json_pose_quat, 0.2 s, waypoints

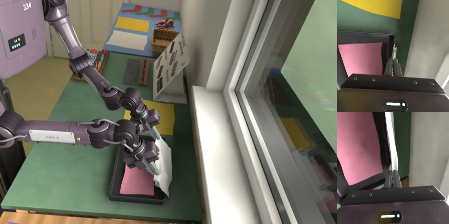R 646 -71 101, 54 15 -83, 80 22 56, 2. L 598 102 102, 54 15 -83, 80 22 56, 2. Base. Camera 737 -670 846, -11 78 -61, 95 26 16
{"right": {"position": [0.646, -0.071, 0.101], "rotation": [0.178, 0.577, 0.762, 0.234], "gripper": 0.002}, "left": {"position": [0.598, 0.102, 0.102], "rotation": [0.178, 0.579, 0.761, 0.234], "gripper": 0.002}, "base": [0.000, 0.000, 0.000]}

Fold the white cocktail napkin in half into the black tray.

{"right": {"position": [0.634, -0.074, 0.096], "gripper": 0.000}, "left": {"position": [0.585, 0.098, 0.096], "gripper": 0.000}}
